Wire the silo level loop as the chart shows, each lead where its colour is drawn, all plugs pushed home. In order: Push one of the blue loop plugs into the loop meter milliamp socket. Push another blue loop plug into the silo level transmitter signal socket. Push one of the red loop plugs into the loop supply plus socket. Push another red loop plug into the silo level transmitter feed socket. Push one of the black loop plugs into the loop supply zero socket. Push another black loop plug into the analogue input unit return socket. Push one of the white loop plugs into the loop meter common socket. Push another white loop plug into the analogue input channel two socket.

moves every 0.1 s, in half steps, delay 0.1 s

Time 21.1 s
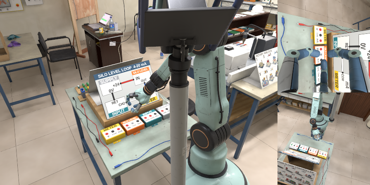C533 R487671470441580514495479598022t500481633i517510632m484510632e558555413

R475552459501470497500
R479548459499472498500
R486536467499478498500
R490528474500484500500
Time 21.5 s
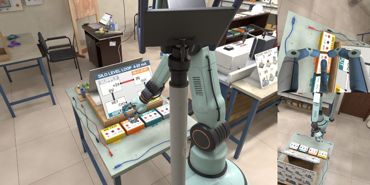C533 R482682461442581502474479594022t500481633i517510632m484510632e551559421

R488532470502480499500
R485544460502474499500
R483550452503472501500
R485548453501472502500
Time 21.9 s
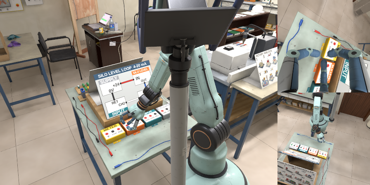C533 R479690453442582493459478588022t500481633i517510632m484510632e545562426

R490536462501478502500
R496528472501484502500
R495532466503480501500
R494540457503476501500
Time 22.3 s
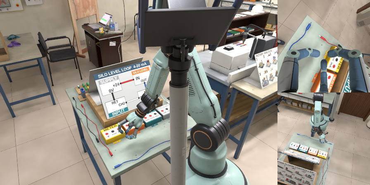C533 R477698444444581485445477580022t500481633i517510632m484510632e538566431

R494550448504472503500
R495556441505466504500
R497554442505466504500
R500548447504472503500
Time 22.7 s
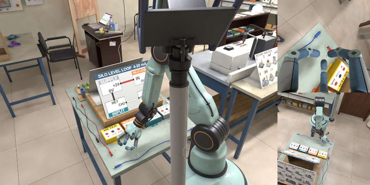C533 R475708434446581476431474567022t500481633i517510632m484510632e529573435

R501536461504480503500
R501522477503488501500
R501508490500494500500
R501502497
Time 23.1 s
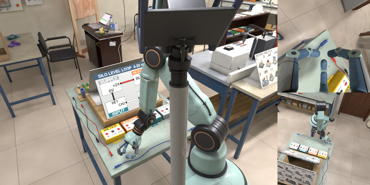C533 R475716425449581470421471554022t500481633i517510632m484510632e521579437

hold
hold
hold
R493506495
R484514488
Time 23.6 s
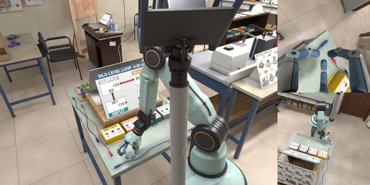C533 R475716424450581469421471554022t500481633i517510632m484510632e521580438

R472524479
R464530472
R467534475503500501500
R475536480
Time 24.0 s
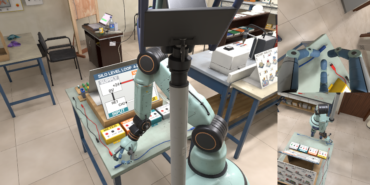C533 R469722419450581470421471553022t500481633i517510632m484510632e514584436

R487532489
R495528496
R500518500
R501512502
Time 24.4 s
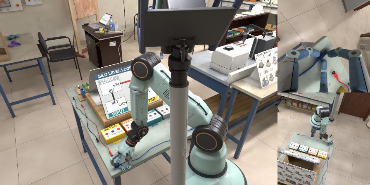C533 R466729417450581470421470553022t500481633i517510632m484510632e508591436

Rt500505500i496497500m504497500
hold
Rt500505500
Rt500504500i496498500m503497500
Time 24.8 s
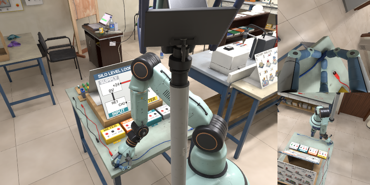C533 R467729417450581470421471554015t500485632i514508633m487509632e507591436

Rt500501501i496498500m503497500
R497506499t500498501i496498500m499499500
Ri496498500
Rt500502499i498499498m502497498
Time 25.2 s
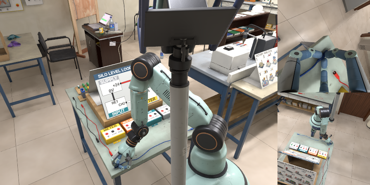C533 R467729417450581470421471553011t500487632i511506633m489508633e507592436

Rt500504498i496498497m505496497
hold
R497504499
R497496499t500504498m505495496
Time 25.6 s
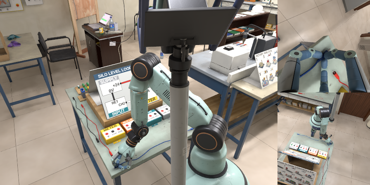C533 R467729417450581470421470553009t500487632i509505630m489508633e507592436

R498484501i498499499m506494495
R500464500i500500501m505494496
R502450499t500503498i501501502m504495497
R502454499m504494496
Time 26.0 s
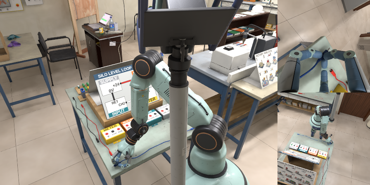C533 R466724417449581470421470553008t500487632i507504630m489508633e509588435

R500468500
R498482501
R500494500
hold
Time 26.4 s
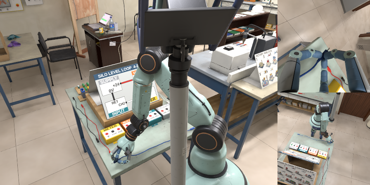C533 R466718417449581470421470553008t500486633i508505631m489508633e514581432

hold
R503496505502498499500
R505488513507494496500
R510478522513490490500
R515470531518486488500
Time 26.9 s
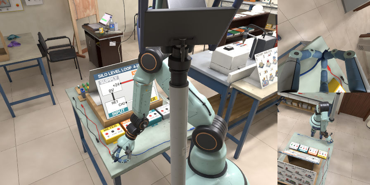C533 R467716419451582471419470551009t500486633i508505631m489508633e516580432

R516466541524482486500t500505497m504493495
R514466545526480485500
R509474541522484486500
R504484532516488488500t500505496
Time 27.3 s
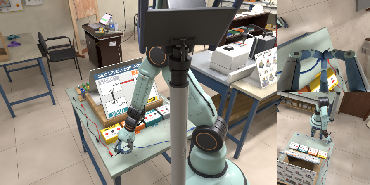C533 R470709427462591480411471535009t500486633i508505631m489508633e524572427

R502486529514490492500i499499500m505492494
R503486526514490492500t500504497i501500501m504494496
R503488526514490492500
R502490529514490492500
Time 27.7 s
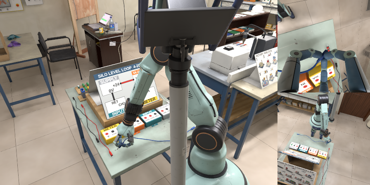C533 R471706434469594487407473526009t500486632i508505632m489508633e527569425

R501492527513490490500t500505497
R499490531515490489500
R497488543521486488500
R495488556526482485500
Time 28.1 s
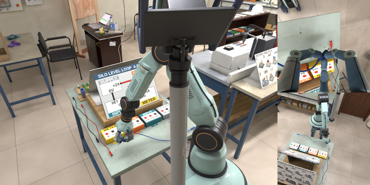C533 R472703441477597496404477514009t500486632i509505632m489508633e528568424

R491488562528480484500
R490490563528480484500t500505496i499500500m505493495
R488492564528480484500t500506496i499499499m505493494
R486494565530480483500i498499499
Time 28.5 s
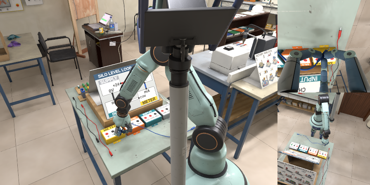C533 R470701454486598512401487497009t500486632i509505632m489508633e526570425

R486494565530480483500
R486494565528480484500
R487494562528480484500i499500500m506492494
R487498562530480483500
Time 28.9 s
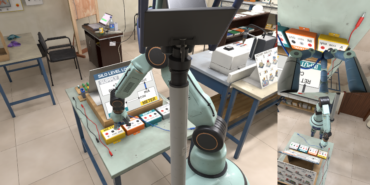C533 R467699469494595531402501480009t500486632i508505631m488508632e522573426

R488502552528482484500
R491508542524484486500
R496512525517488490500
R498516513512490493500
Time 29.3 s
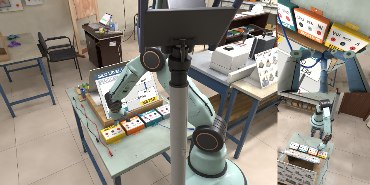C533 R465699481499588548406516469008t500486632i508505631m488507632e516578428

R499530503510492494500t500505496i501500501m505494495
R500544500509494495500t500504497m504495496
R500542500
R502530499m505494496
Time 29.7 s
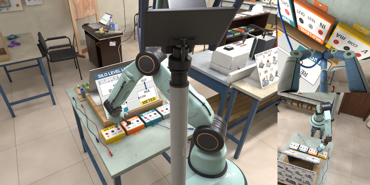C533 R464706483500584555409523465009t500486632i508505632m488507632e512582429

R502516499t500505497
hold
hold
hold
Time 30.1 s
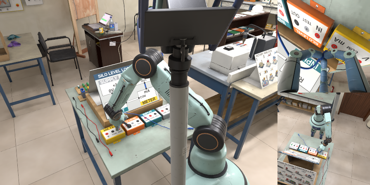C533 R464710483500583555410524465009t500486632i509505632m488507633e509585430

hold
R498502492501500497500m505494495
R495506487502500495500t500505496
R494506485502500492500
R495506487501500493500
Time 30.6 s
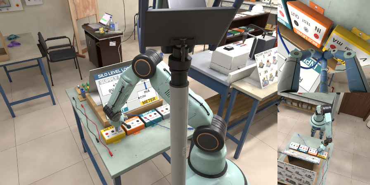C533 R464710481502583556410526465009t500486632i509505632m488507633e508586430

R496506493500500496500
R497506499
R497506504
R497508504
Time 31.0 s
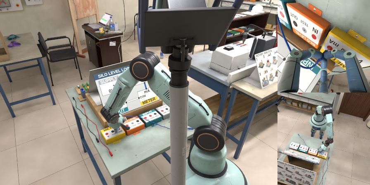C533 R463712480505583556411529465009t500486632i509505632m488507633e506588429

R498506501
R499506498498500501500
R500506496496500500500
R502506495493500499500
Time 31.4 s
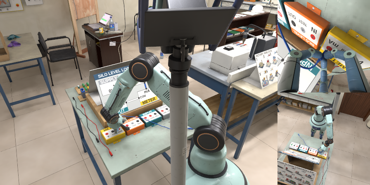C533 R463713480505583556411529465009t500486632i509505632m488507632e506588429

R501508493489500501500i499500500m506494495
R501508493487500501500t500506497i495497496
R502508495484500500500i495497495m507494495
R501510497482500501500
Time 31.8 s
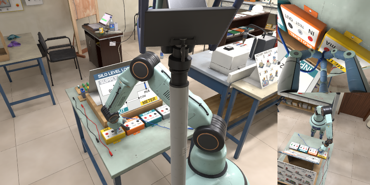C533 R463714478504587550411526463008t500487632i508504632m488507632e506588430

R500510500i499500499
R498508501
R500508500
Rt500506496i501500501
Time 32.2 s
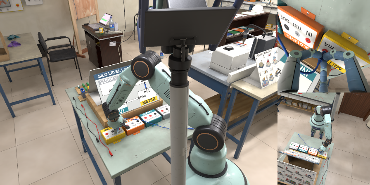C533 R463715478504590543411523461007t500487632i506503629m488506632e507588431

hold
hold
R500504500496500500500t500503498m504497497
R500502500491500500500t500500501i499500499m500499500
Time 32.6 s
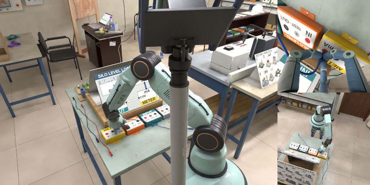C533 R463715478504590543411523461007t500487632i507503630m488507632e507588432

R500500500491500500500t500498500i501501499m498501500
R500500500491500500500t500497500i502502499m497501500
R501496502485500502500t500497500i503502500
R502488503479500503500
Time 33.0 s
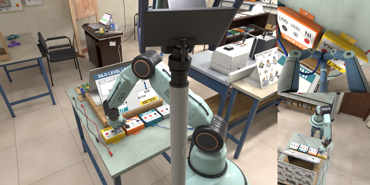C533 R463715478504593537411520460010t500485632i507504629m486508632e508588433

R503482505471500502500i504502501m500500501
R503482505470500503500t500505501i500500504m504499501
R500482504470500503500
R499486503474500503500t500505500m504498500
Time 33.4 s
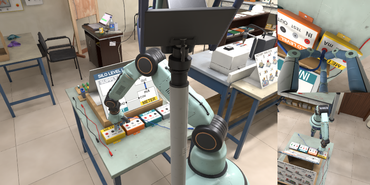C533 R463712478502598519410510457014t500484632i510506630m486508632e513586437

R499492503485500502500t500505500i496498501m504497500
R500498500t500505500i495497500m504497500
R502502499t500502500m504497500
R500504500t500499499i495497499m500500499
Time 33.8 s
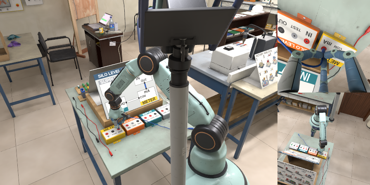C533 R463710479500600508410504456005t500489633i508505633m490506633e514586439

R500510500t500501499i499499499m501499499
R500514500t500509495i490495492m510494492
R502516499t500516489i483491483m519489483
R502520499t500520485i478487476m525485476
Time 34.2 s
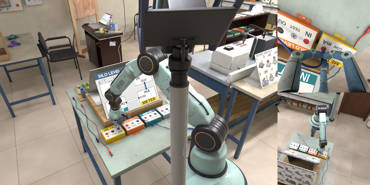C533 R463711478500600508410504456002t500490632i505503632m490506633e514587440

R500524500
R500524500
R500520500
hold
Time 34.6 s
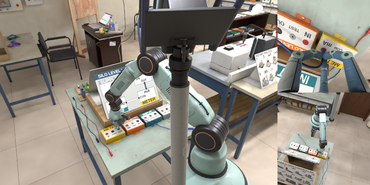C533 R463712478500600508410504456002t500490632i505503632m490507633e514587440

hold
R500516500t500517487i480488479m522486479
R500512500t500507493i492495489m512492489
R500506500500500500500t500495499i506503498m498500498
R500502500t500490501i512507500m493503500
R502498499t500489502i514508502m492504501
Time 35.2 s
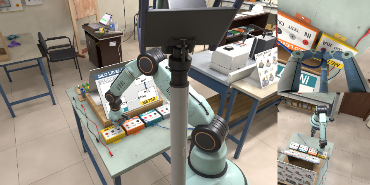C533 R463712478500600508410504456002t500490632i505503632m490506632e514587440

R501494497t500492501i510506503m492504502
R501488493503500501500t500498500i504502501m497502501
R498478485504500500500
R497466465506500499500
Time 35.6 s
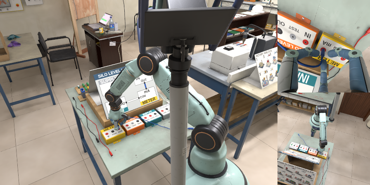C533 R463711478500600508410504456024t500479633i517510632m483510633e514586439

R497458449511500499500t500501500
R497442446513500499500
R499426450512500498500
R506418462511500496500
